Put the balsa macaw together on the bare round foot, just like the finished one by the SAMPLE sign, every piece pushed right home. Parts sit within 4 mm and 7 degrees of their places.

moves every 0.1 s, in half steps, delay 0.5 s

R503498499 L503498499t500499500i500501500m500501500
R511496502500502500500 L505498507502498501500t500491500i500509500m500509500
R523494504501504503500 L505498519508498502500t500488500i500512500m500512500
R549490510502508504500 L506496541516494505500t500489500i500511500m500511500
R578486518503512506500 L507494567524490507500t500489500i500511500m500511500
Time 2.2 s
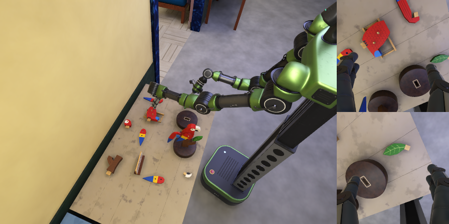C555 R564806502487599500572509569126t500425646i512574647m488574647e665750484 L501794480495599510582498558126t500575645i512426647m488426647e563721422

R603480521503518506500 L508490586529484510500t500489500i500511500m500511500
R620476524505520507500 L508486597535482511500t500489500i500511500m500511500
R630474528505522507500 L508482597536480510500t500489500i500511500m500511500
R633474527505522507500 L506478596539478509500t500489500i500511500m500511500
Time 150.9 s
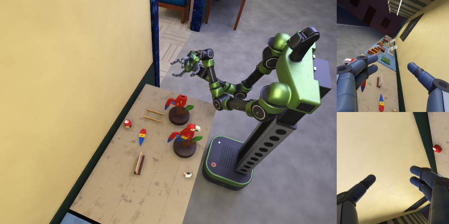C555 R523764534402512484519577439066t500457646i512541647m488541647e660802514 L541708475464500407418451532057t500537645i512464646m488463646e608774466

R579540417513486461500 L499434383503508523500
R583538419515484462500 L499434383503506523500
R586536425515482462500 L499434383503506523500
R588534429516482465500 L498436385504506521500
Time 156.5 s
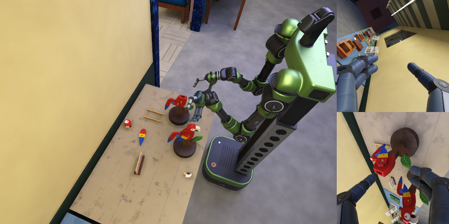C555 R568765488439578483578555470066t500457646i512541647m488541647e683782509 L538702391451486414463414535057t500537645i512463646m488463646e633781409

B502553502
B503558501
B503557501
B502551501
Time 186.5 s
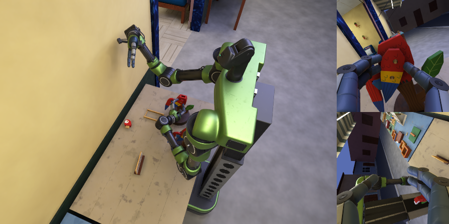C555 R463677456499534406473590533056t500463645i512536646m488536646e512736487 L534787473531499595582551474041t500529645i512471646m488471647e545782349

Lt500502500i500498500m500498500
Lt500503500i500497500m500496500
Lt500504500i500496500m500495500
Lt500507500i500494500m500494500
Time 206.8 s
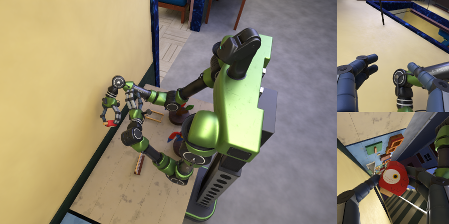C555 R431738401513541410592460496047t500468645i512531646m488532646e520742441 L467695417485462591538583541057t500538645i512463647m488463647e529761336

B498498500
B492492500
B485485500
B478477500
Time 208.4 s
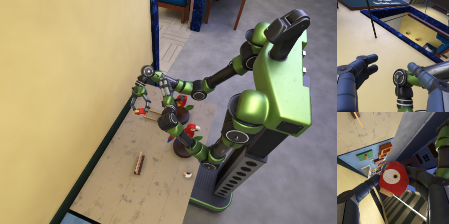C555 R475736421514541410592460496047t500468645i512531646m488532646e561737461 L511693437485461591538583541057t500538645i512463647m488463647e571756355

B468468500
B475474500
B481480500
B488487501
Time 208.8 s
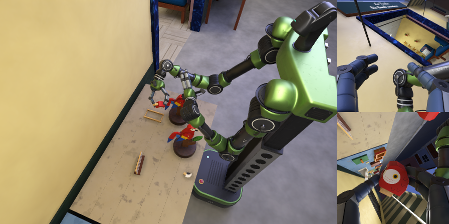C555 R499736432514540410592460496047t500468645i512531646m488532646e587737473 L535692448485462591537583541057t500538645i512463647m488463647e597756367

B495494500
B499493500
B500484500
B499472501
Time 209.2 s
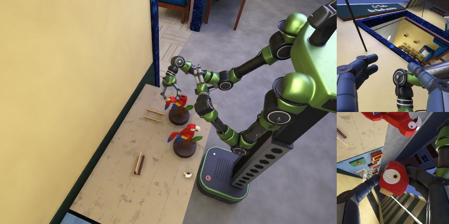C555 R518736441514540410592460496047t500468645i512531646m488532646e605737481 L554692458485462591537583541057t500538645i512463647m488463647e615756375

B499461500
B498451500
B498443500
B498438501
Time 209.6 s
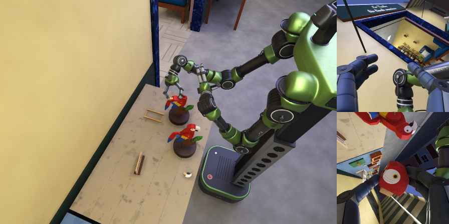C555 R520736443514541410592460496047t500468645i512531646m488532646e609737484 L556693459484461591538583542057t500538645i512463647m488463647e619756378

B498436501
B498436501
B498438501
B498443501
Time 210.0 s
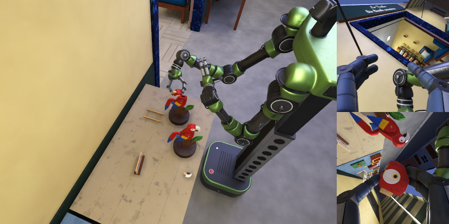C555 R527736459514541410592460496047t500468645i512531646m488532646e616737498 L564693476485462591537583541057t500538645i512463647m488463647e625756392

B498449501
B499458500
B499468500
B500480500
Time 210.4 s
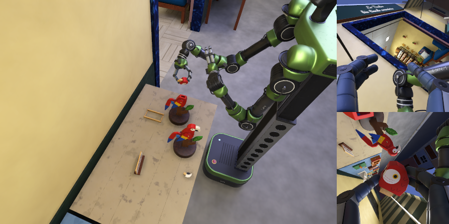C555 R537736484514540410592460497047t500468645i512531646m488532646e625737523 L574693501484462591537583541057t500538645i512463647m488463647e635756417

B500491500
hold
hold
hold
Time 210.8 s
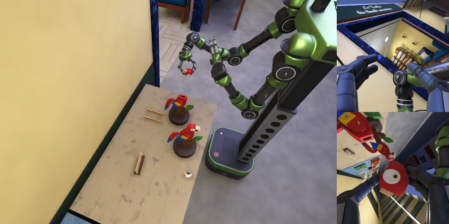C555 R546736504514540410592460497047t500468645i512531646m488532646e633737543 L582693520484462591537583541057t500538645i512463647m488463647e644756437

hold
hold
hold
hold
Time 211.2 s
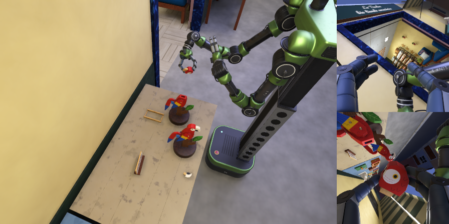C555 R546736506514540410592460497047t500468645i512531646m488532646e635737548 L582693522484462591537583542057t500538645i512463647m488463647e646756442

hold
hold
hold
hold
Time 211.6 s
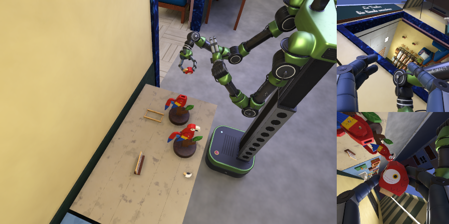C555 R546736506514540410592460497047t500468645i512531646m488532646e635737548 L583693522484462591537583542057t500538645i512463647m488463647e646756442

hold
R503500499499502495500
R502502497497504489500
R501506491496508479500
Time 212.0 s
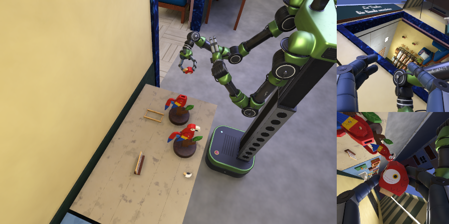C555 R546736506514541410592460497047t500468645i512531646m488532646e635737548 L582693522484462591537583542057t500538645i512463647m488463647e646756442

R500510488494510471500
R501512487491512464500
R500512484490514462500
R500512484491516460500
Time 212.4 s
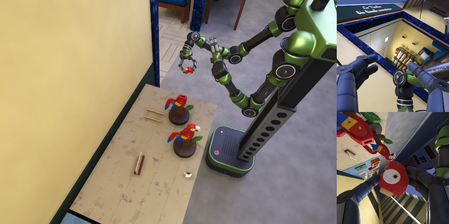C555 R546736506514540409591459496047t500468645i512531646m488532646e635737548 L583693522484462591537583542057t500538645i512463647m488463647e646756442

R500514484492516458500
R502514485490516457500
R500514484490514457500
R500512484490514457500
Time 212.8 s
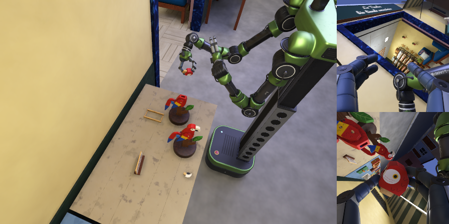C555 R546738504515533407582443493047t500468645i512531646m488532646e634736547 L582693522484462591537583542057t500538645i512463647m488463647e646756442

R500512484491514460500
R502514485491516460500
R502514485491516460500
R502514485490516457500
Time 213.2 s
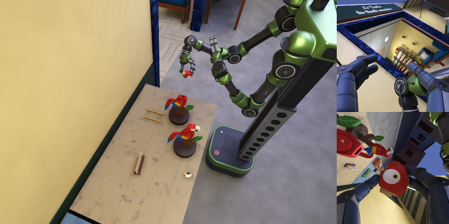C555 R546740501514526404567427490047t500468645i512531646m488532646e633736546 L582693522484462591537583542057t500538645i512463647m488463647e646756442

R500514484490516457500
R500512484490514457500
R500512484489514459500
R502512485491514460500
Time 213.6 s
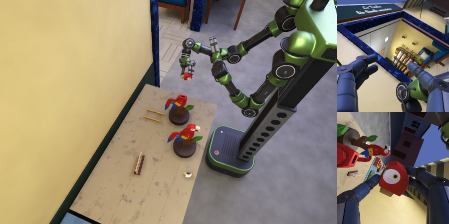C555 R545742498511517402546412490047t500468645i512531646m488532646e632735546 L582693522484462591537583542057t500538645i512463647m488463647e646756442

R503514483492516458500
R503514483490516457500
R503514483490516457500
R500512484489514459500
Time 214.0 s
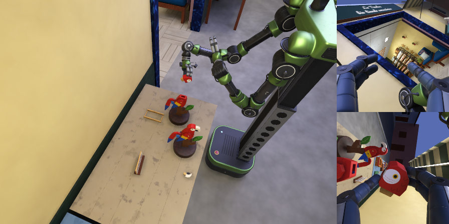C555 R545745495504508400518402493047t500468645i512531646m488532646e632734545 L582693522484462591537583542057t500538645i512463647m488463647e646756442

R500512484489514459500
R500512484489514459500
R502512485490516457500
R502512485492516458500
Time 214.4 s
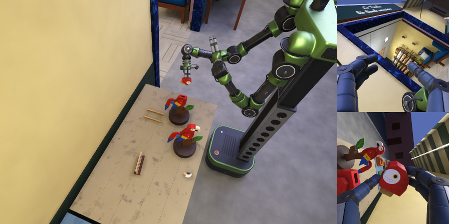C555 R544747493497503400495400497047t500468645i512531646m488532646e632734544 L582693522484462591537583542057t500538645i512463647m488463647e646756442

R503512483491516460500
R503512483489514459500
R503514483489514459500
R503512483489514459500
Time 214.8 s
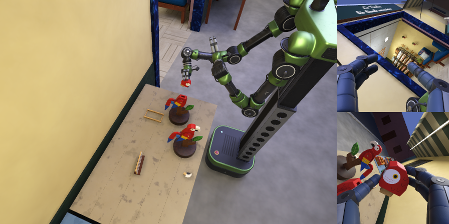C555 R544749490489499401471405505047t500468645i512531646m488532646e632734544 L582693522484462591537583542057t500538645i512463647m488463647e646756442

R503514483491514460500
R501518482492512465500
R499524481495510474500
R498532480496506484500
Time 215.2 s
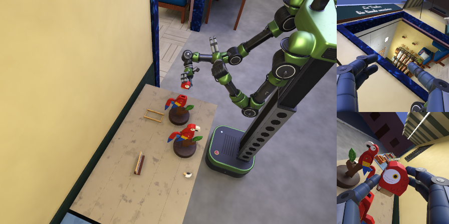C555 R543752487478497403446417515047t500468645i512531646m488532646e633735543 L583693522484462591537583542057t500538645i512463647m488463647e646756442

R498536480
R497532485
R500524488
hold
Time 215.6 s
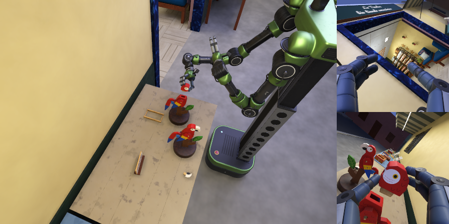C555 R543755484470498405430432523047t500468645i512531646m488532646e634736542 L582693522484462591537583542057t500538645i512463647m488463647e646756442

hold
hold
hold
R502498501
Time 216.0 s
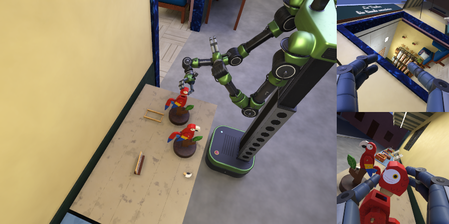C555 R542761481468499405427437526047t500468645i512531646m488532646e632735540 L582693522484462591537583542057t500538645i512463647m488463647e646756442

R502500501
R502504501
R502508501499500497500
R501508503
R501506503
R502506501
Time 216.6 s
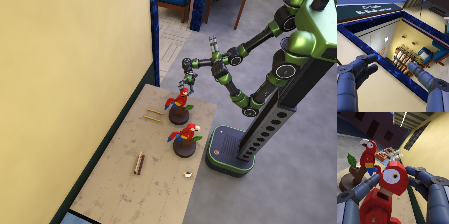C555 R542762480468499405427436526047t500468645i512531646m488532646e632735540 L583693522484462591537583542057t500538645i512463647m488463647e646756442

R503508499
R504508500
R504506500
R503504502
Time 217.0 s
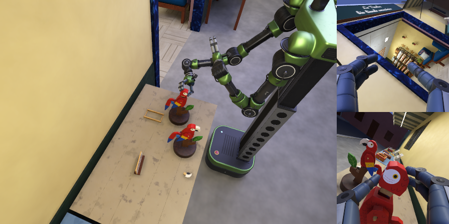C555 R541764480468499405426437526047t500468645i512531646m488532646e631734540 L582693522484462591537583542057t500538645i512463647m488463647e646756442

hold
hold
hold
R503498499
